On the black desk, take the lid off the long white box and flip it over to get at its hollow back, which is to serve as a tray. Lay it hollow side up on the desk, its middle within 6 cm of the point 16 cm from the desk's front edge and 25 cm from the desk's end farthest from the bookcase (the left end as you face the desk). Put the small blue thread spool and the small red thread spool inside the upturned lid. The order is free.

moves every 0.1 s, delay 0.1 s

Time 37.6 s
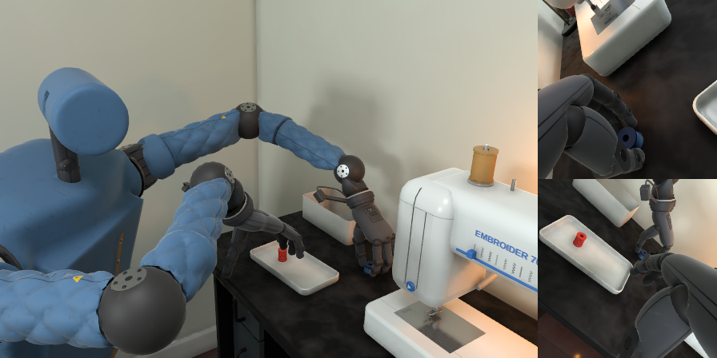C522 R492625455500600499580501561096t517474616i530619616m506620617r481619613e461582362 L554651492500600500447500585024t517473624i525433625m506433625r486432621e483583558

Lt500501500i500505500m500501500r500505500
Lt500498499i500501499m500501499r501506500
Lt501493498i500502499m500502499
Lt501490498i500502499
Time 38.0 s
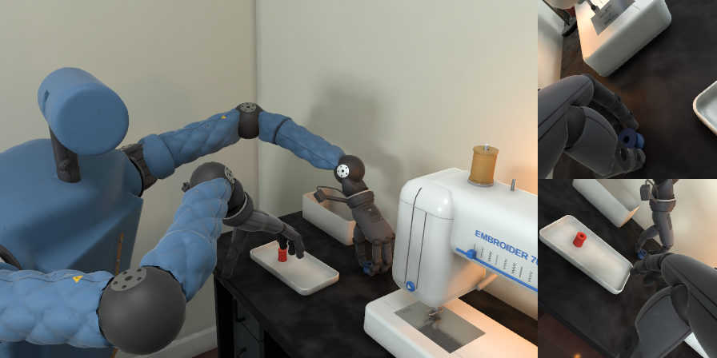C522 R492625455500600499580501561096t517474616i530619616m506620617r481619613e461582362 L554651492500600500447500585022t517473624i525435625m506435625r486439621e483583558

L498493499t501492498i500503499
L498483499i500504499m500503499
L496474499t500494499
L492468499
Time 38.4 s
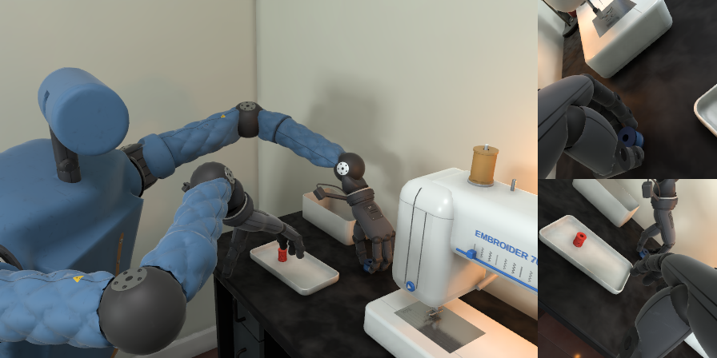C522 R492625455500600499580501561096t517474616i530619616m506620617r481619613e461582362 L554647492500600500447500585020t517471623i525435624m506434625r486441621e482581559

L481473497
L464485494
L453494492
L450497492t501492498i500504499m500504499
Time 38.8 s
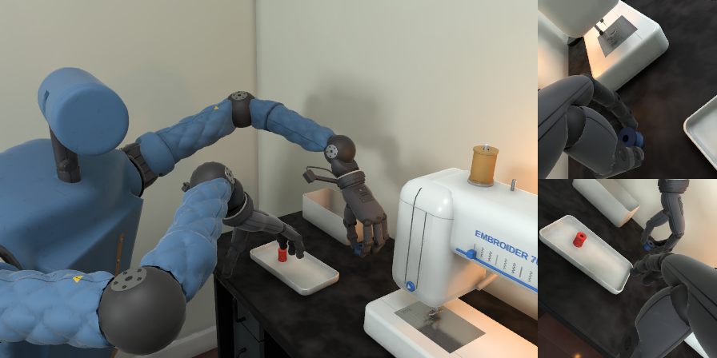C522 R492625455500600499580501561096t517474616i530619616m506620617r481619613e461582362 L543638491501600501447500585020t517472624i525435624m506435625r486441621e475575565

L453498492t501491498i500505499
L458499493t501490498
L463501494i500506499m500505499
L469503495m500505498
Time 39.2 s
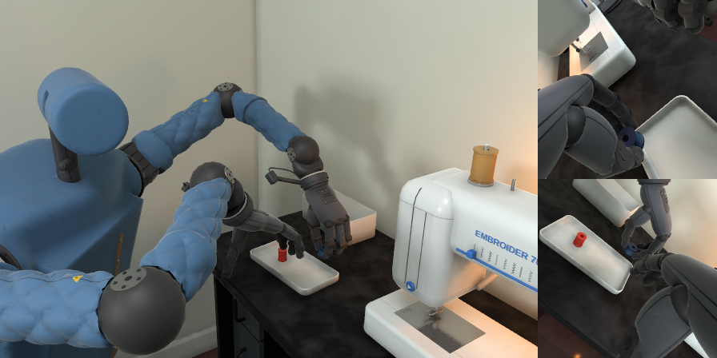C522 R492625455500600499580501561096t517474616i530619616m506620617r481619613e461582362 L524638488501600500447500585019t517471624i525435625m506435625r486441621e468572572

L477508496
L486514497
L493516499t501493498i500504499m500503499
L497516500
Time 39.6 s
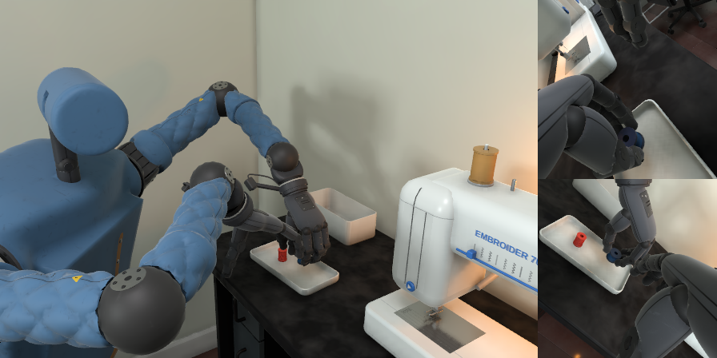C522 R492625455500600499580501561096t517474616i530619616m506620617r481619613e461582362 L515643487501600500447500585019t517471624i525436625m506435625r486441621e467573573

L498514499
L499512499e507508497
L499508500e505506498
L499503500
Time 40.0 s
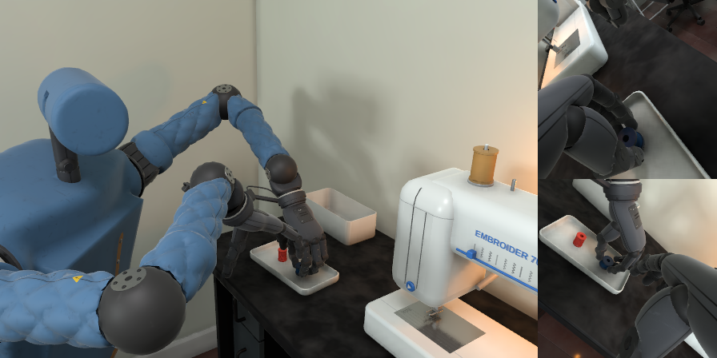C522 R492625455500600499580501561096t517474616i530619616m506620617r481619613e461583362 L515650487500600501447500585020t517472623i525436625m506435625r486441621e468576573

hold
hold
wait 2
Lt500494499i500503499
L499499499500501500500t500498500i500501500m500501500
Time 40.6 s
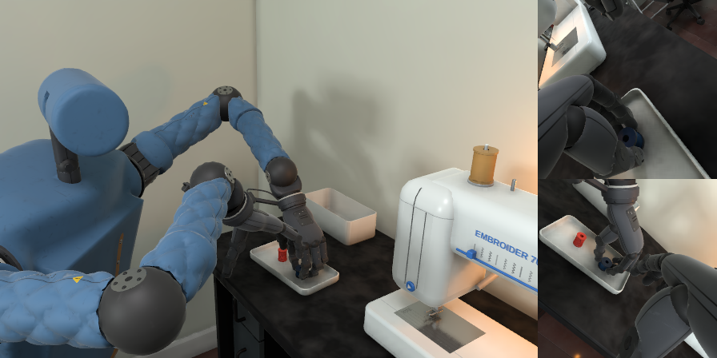C522 R492625455500600499580501561096t517474616i530619616m506620617r481619613e461583362 L515650487500600500447500585020t517472623i525436625m506435625r486441621e468576572

Lt500501500i500499500m500499500r500499500
Lt500501500i500498500m500498500r500498500
Lt500502500i500498500m500498500r500497500
Lt500502500i500497500m500497500r500497500
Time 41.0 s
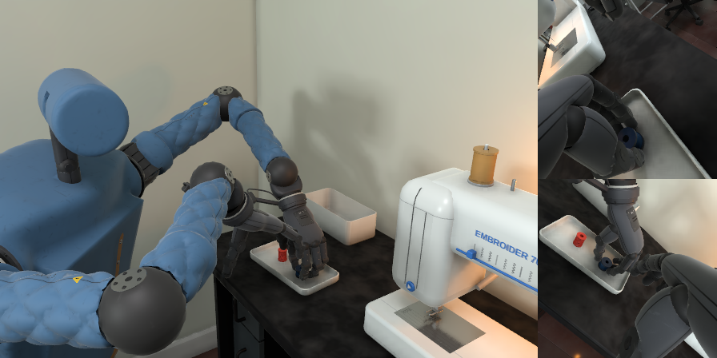C522 R492625455500600499580501561096t517474616i530619616m506620617r481619613e461583362 L515650487500600500448500585024t517474624i525434625m506433625r486439621e468576572

L499497500t500505500i501494500m500494500r499493500
L499493500t500508500i501491500m500491500r499491500
L499486499r499490500
L498479499r499491500
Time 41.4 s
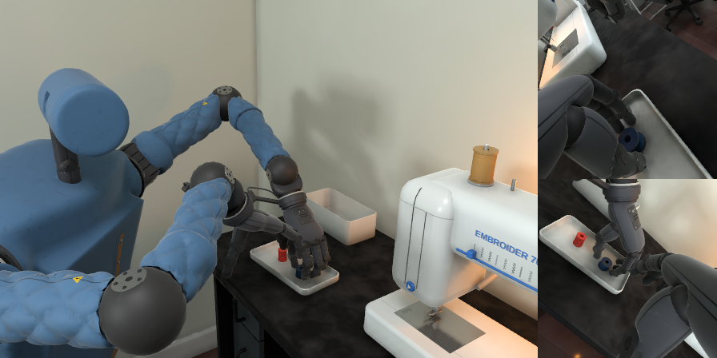C522 R492625455500600499580501561096t517474616i530619616m506620617r481619613e461583362 L515648487500600500448500585039t516481624i526425625m506425625r485429621e468575573

L497473502
L496470505
L493468510
L491467514500499500500
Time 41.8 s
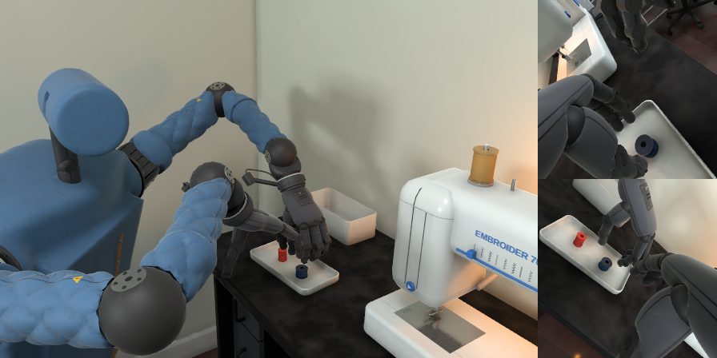C522 R492625455500600499580501561096t517474616i530619616m506620617r481619613e461583362 L514635490500600500448500585042t516482624i526424625m506423625r485424621e462574576

L490469516
L491474514
L494484507
hold
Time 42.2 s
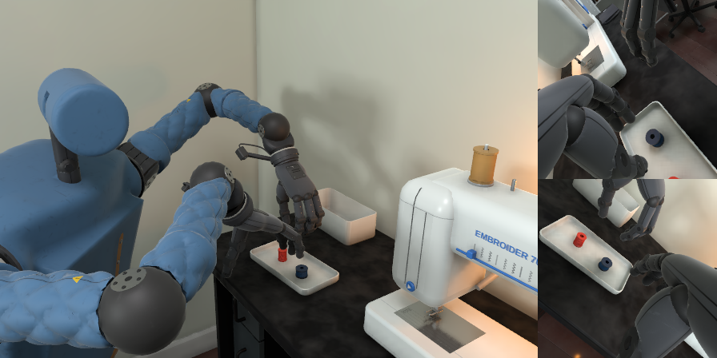C522 R492625455500600499580501561096t517474616i530619616m506620617r481619613e461583362 L511625496501600500447501585042t516482624i526424625m506423625r485424621e456575581

hold
hold
L499499500
hold
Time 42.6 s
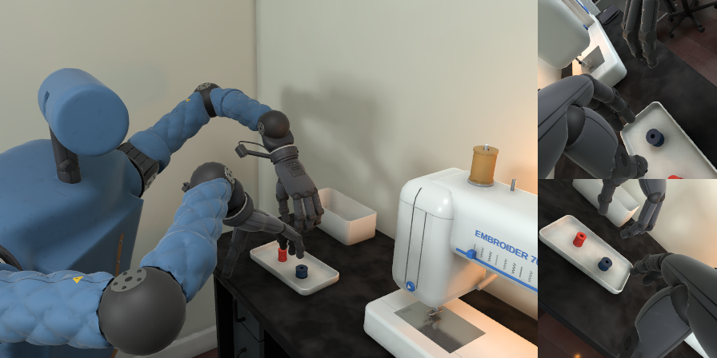C522 R492625455500600499580501561096t517474616i530619616m506620617r481619613e461583362 L511625496500600500447500585042t516482624i526424625m506423625r485424621e456575581

hold
hold
hold
hold
